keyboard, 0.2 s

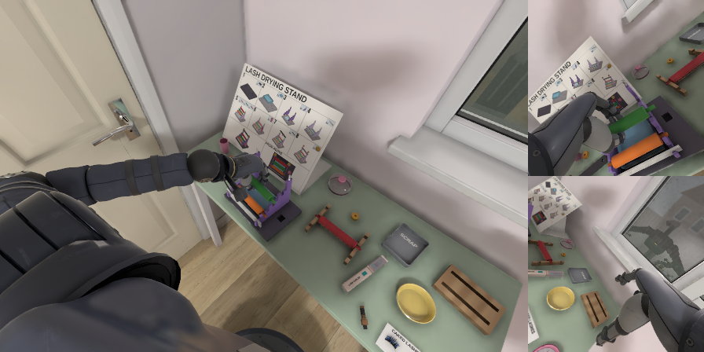R 454 475 20, 8 94 33, 21 -34 92, 96, tips 15 -12 123, 24 105 125, 7 107 126, -10 40 65, -21 39 60. L -22 578 431, 13 98 12, -74 18 -65, 19, tips 14 -30 124, 24 -63 125, 6 -65 125, -10 -43 56, -22 -42 51. Base. Head 33 51. Camera 703, 0 78 62, 100 0 0

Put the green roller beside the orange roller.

L> a1 f18 w15 x14
